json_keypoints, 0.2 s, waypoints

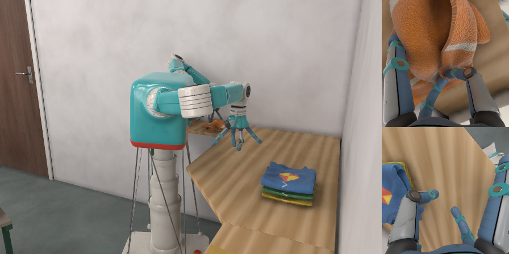R 334 -306 158, 0 -1 -100, -26 96 -1, 34, tips 0 -24 123, 96 0 108, 0 24 123, -95 0 110. L 229 497 35, -1 1 -100, -28 -96 -1, 0, tips 0 9 119, 86 0 117, 0 -4 116, -89 0 114. Base. Camera 240 -1456 564, -7 96 -28, 100 7 0
{"right": {"points": [334.4, -304.8, 277.9, 341.3, -332.0, 158.1, 326.9, -279.5, 157.7], "thumb": [0.0, -24.2, 123.2], "index": [96.5, 0.0, 108.3], "middle": [0.0, 23.6, 123.2], "ring": [-94.9, 0.0, 109.8]}, "left": {"points": [229.5, 495.8, 155.1, 225.8, 487.0, 35.1, 231.5, 506.2, 35.2], "thumb": [0.0, 8.7, 118.8], "index": [85.9, 0.0, 116.8], "middle": [0.0, -3.7, 115.7], "ring": [-88.6, 0.0, 114.5]}, "base": [0.0, 0.0, 0.000]}

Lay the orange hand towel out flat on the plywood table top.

{"right": {"points": [334.3, -304.8, 277.8, 341.3, -331.9, 158.0, 326.9, -279.6, 157.6], "thumb": [0.0, -24.3, 123.2], "index": [96.7, 0.0, 107.6], "middle": [0.0, 23.7, 123.1], "ring": [-96.8, 0.0, 108.8]}, "left": {"points": [229.2, 493.9, 155.6, 225.5, 485.1, 35.5, 231.2, 504.3, 35.6], "thumb": [0.0, -8.3, 108.8], "index": [83.2, 0.0, 118.4], "middle": [0.0, 17.3, 101.7], "ring": [-82.5, 0.0, 118.5]}}
